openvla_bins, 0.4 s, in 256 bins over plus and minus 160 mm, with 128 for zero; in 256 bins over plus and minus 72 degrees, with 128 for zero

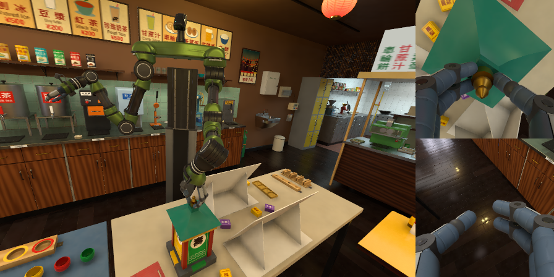R -872 -220 960, -86 51 7, -11 -32 94, 20, tips 0 -19 146, 12 18 146, -12 18 146. L -57 244 671, -7 95 31, -87 -21 45, 17, tips 0 17 145, 12 -17 146, -12 -18 146. Base. Camera 722, 7 -95 -31

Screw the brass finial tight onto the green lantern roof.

128 128 128 128 128 128 39 128 128 128 128 128 128 128 128 128 128 129 128 128 129 128 49 128 139 131 128 120 130 128 119 130 128 128 128
